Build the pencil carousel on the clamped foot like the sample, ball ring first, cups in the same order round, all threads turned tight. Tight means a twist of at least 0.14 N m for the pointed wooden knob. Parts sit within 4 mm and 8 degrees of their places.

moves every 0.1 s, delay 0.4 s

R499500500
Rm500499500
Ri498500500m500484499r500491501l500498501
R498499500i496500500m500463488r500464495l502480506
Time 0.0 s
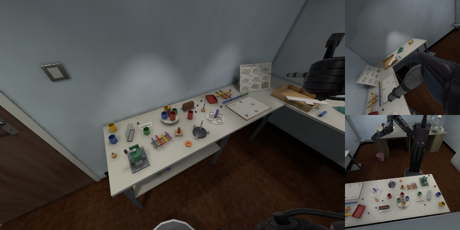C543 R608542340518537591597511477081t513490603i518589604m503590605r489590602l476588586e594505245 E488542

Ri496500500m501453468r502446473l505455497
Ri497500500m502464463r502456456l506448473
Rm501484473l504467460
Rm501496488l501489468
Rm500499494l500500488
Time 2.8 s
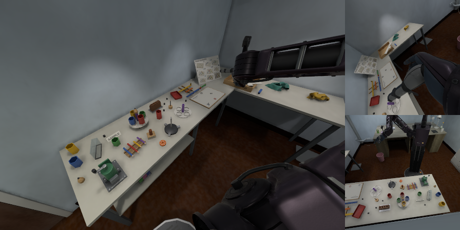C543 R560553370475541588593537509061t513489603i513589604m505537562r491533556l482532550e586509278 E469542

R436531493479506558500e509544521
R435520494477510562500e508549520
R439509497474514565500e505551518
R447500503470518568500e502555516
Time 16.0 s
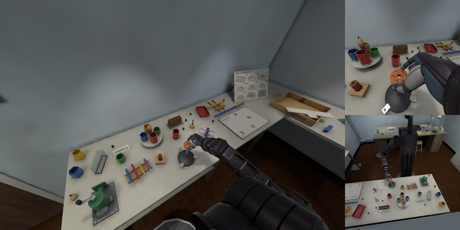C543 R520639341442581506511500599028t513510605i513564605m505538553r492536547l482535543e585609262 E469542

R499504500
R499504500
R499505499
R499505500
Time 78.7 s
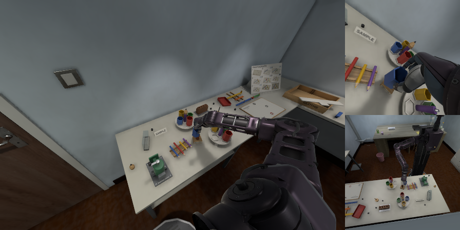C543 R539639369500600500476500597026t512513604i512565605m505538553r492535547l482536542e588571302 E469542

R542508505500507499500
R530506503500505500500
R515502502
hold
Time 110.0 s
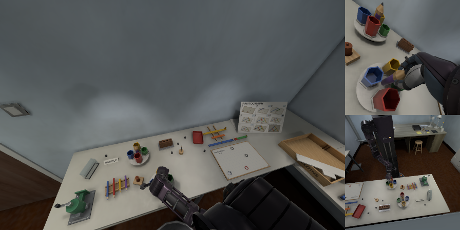C543 R481683314500600500504500600024t514520605i520557606m504556605r491536547l482535543e539633253 E469542

R498500499499447500500r500500502l501499502
R499499500499448500500r500500502l501499502
R501499501499452501500
R502499502499455501500r500500502
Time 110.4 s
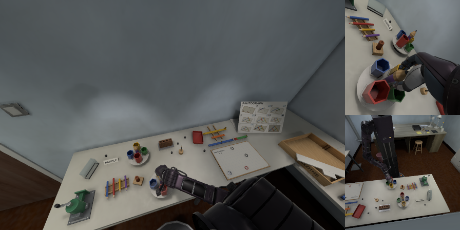C543 R481683314500600500430500571036t513515605i520564606m505563605r491535550l482533547e558625273 E469542

R501499502500456500500l500500501
R499499501500454500500r500500501
R497498499499450500500
R497498499499447501500
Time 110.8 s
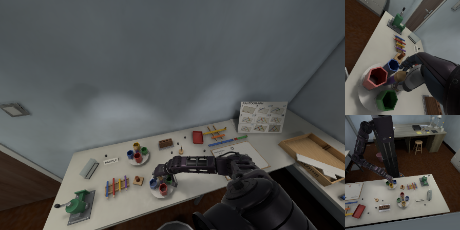C543 R481683313500600500400500505036t513515605i520564606m505564605r492534554l482532549e561609300 E469542

R498499499499446501500
R498499499500446500500
R498499499500451500500e454492510
R499499499500469499500
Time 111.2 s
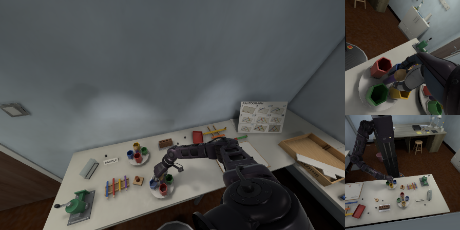C543 R481683314501600501414501450036t513515605i520564606m505564605r492534555l482532550e550604310 E469542

hold
hold
Rt500502500i500498500m500499500
R499500499501501500500t500511500i500488500m500489500
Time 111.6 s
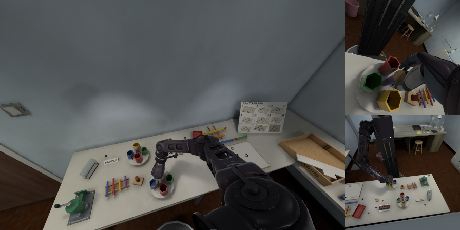C543 R481683313499600499480499402036t513515605i520564606m505564605r492534555l482532550e532603314 E469542

R498500499501503500500t500506499i500497499m500498500
R499499499500504500500t500504500i500495500m500497500
R500499499500504500500t500504499i499496499m500498499
R500500499500503500500t501511498i499492499m500494499r500500499l500501499
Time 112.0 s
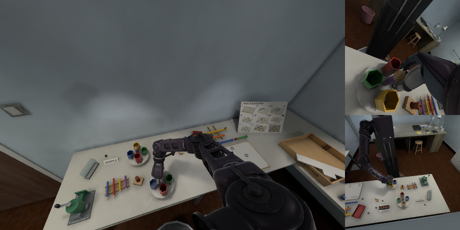C543 R481683314500600499490499400035t513516605i520563606m505564605r492534555l482532550e529602314 E469542

R500500499500506500500t502518495i499490497m500492497r500500498l501500498
R500500499500523500500t502519494i499489497m500492497
R500500499500542500500t503519494r500500498l501500498e537499497
R500499498500551500500r500500498l501500498
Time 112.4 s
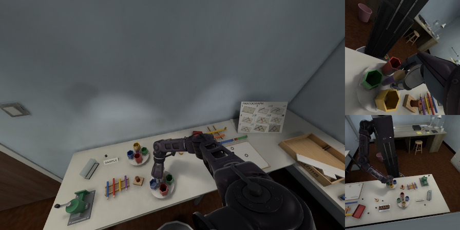C543 R481683314500600500485500401025t512520605i520557606m505559605r492534555l482532550e531603314 E469542

R500500498500552500500r500500498
R500500499500549500500r500500498l500500498
R500500499501547500500
R499500498500544500500t504518495i498489497m499492498r500500498l500500498e526503487
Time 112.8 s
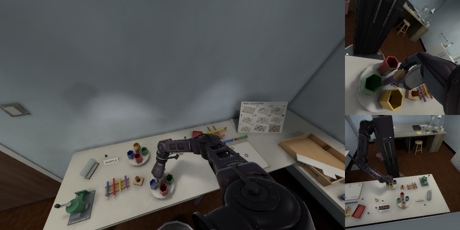C543 R481683314500600500455500411022t512522604i521556605m506557604r492534553l483533548e539603314 E469542

R499500498500541501500e525517474
R499499497500541500500r500500498l500501499
R498500498501545500500
R498500499501550500500
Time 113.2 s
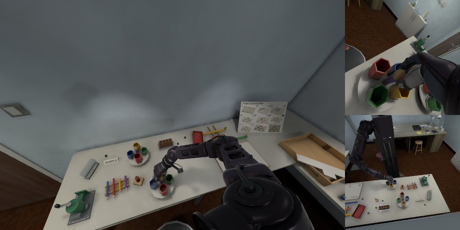C543 R481683314501600500407501463021t511523604i521556605m506557604r492534551l482533545e553602311 E469542

R499499499501553500500t506519494r500501499l500501499
R499500499501555499500
R499500500501554499500
R499500500501554499500
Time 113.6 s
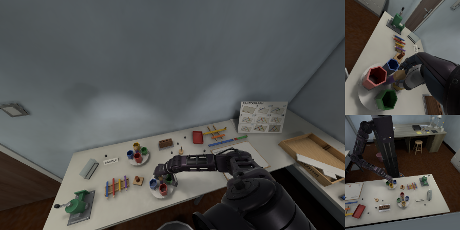C543 R481683313500600499401501514022t511522604i521556605m505556605r492534549l482533544e562611296 E469542

R499500500501554499500m500494498r499501499l500501500
R499500499500551499500
R499500499500533499500
hold
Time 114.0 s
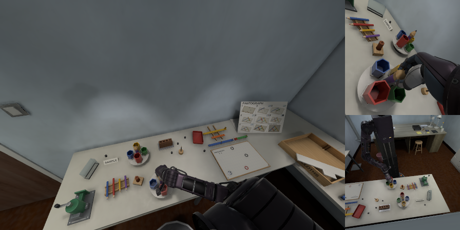C543 R480683314500600499445500584022t512522605i521556605m505556605r492535548l482534543e555627270 E469542

hold
hold
R499500499500499500500t501510498i499494499m500497499
R499500500500494500500t499500500i500499500m500501500
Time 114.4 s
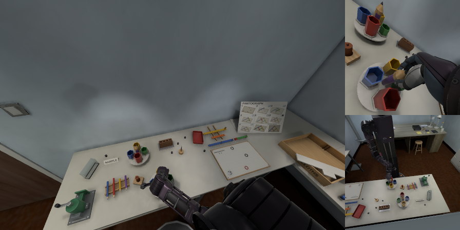C542 R481683314499600500508501600022t513522605i521556606m505556605r491536547l482535543e537633254 E469542

R499500500500477500500t500498500i500502500m500502500e527496516
R499500500500458499500t500496500i500504500m500504500
R499500500500449500500t500494500i500507500m500507500r500500501l500500501
R499500499500447501500m500506500r501497503l501498504
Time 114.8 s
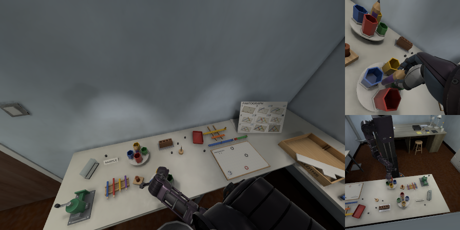C543 R481683314500600500509500600022t513522605i521556606m505556605r491536547l482535543e536633253 E469542

R499499499500446501500t500498500i499503500m500503500r500499505l500499503e539468563
R499499499499446500500i499500499r500499503l501498504
R500500500499447500500r500500502l500499503
R500500500499448500500r500500502l501499503
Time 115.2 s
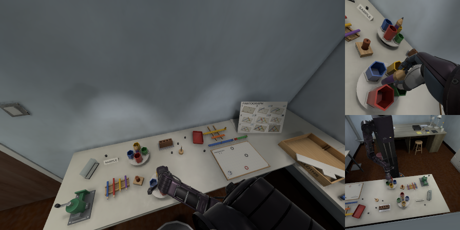C543 R481683314500600500459500591030t513517605i521560606m505560605r491536547l481535543e551629264 E469542

R500500501499453500500
R501499502499459500500r500500502e481468544
R501499502500459500500r500500502l500500501
R499499501500456500500
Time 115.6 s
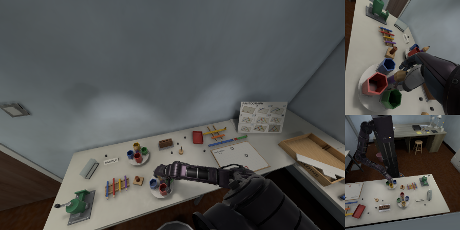C543 R480683313500600500411500545036t513515605i520563605m505563605r491534551l482533547e562615290 E469542

R497498499499452501500
R497498498499449501500r500500501
R498499499500447501500
R498499499500446500500
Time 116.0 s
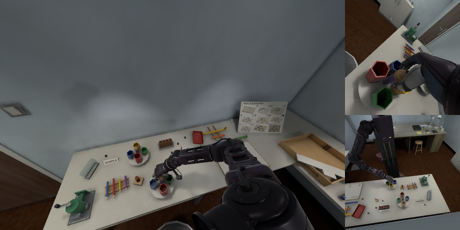C543 R481684313501600500404501474035t513515605i520563605m505563605r492534554l482533550e556602309 E469542

R499499499500450499500e453496508
R499499499500467499500
hold
hold
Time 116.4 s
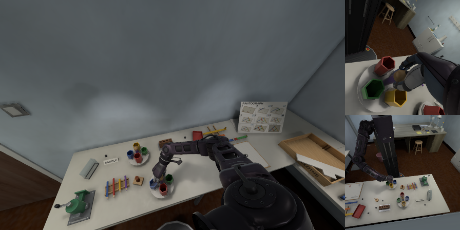C543 R481683314499600500445500416035t513515605i520563605m505563605r492534555l482533550e542603313 E469542

hold
hold
hold
R498500499
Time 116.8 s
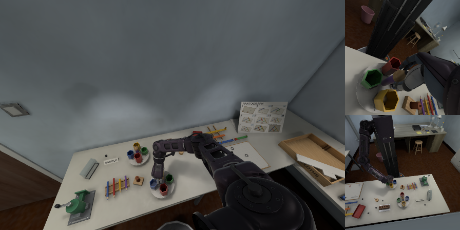C543 R481683313500600499490499400035t513515605i520563605m505563605r492534555l482533550e530602314 E469542

hold
hold
hold
R500500499500501500500t500511500i500489500m500489500
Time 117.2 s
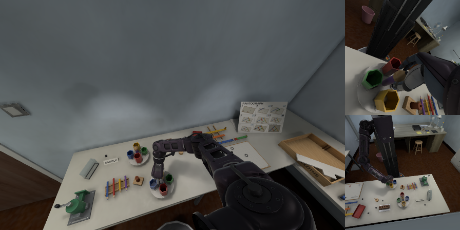C543 R481683314500600500490500401035t513515605i520563605m505563605r492534555l482533550e529602314 E469542

R500500499500502500500t500505499i500498500m500498499
R500500499500503500500t500504500i500497500m500497500
R499499498500504500500t500502499i500499500m500499500
R499499498501504500500t500509498i499495499m500495499r500500499l500500499
R500500498501506500500t501516496i499492499m500492498r500500497l501500498
